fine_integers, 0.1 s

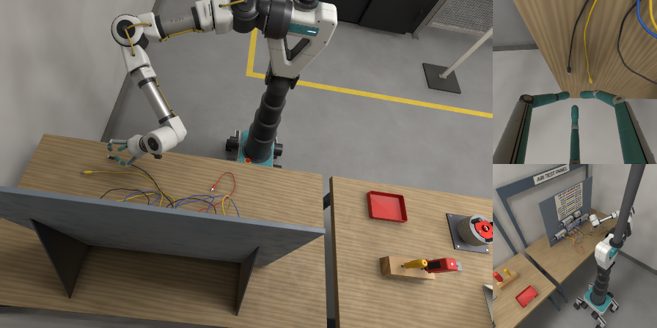R 425 -627 944, -9 -73 -68, 85 -41 33, 26, tips 0 -19 200, 17 9 200, -17 10 200. Base. Camera 907 -191 1964, -45 7 -89, -10 99 13
42483,-62674,94393,21174,11330,-6060,2560,0,-1899,19956,1670,923,19954,-1685,987,19965,0,0,0

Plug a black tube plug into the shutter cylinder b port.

40464,-66398,89528,21739,10629,-6353,2540,0,-1897,19959,1661,912,19955,-1742,1008,19990,0,-2,-1
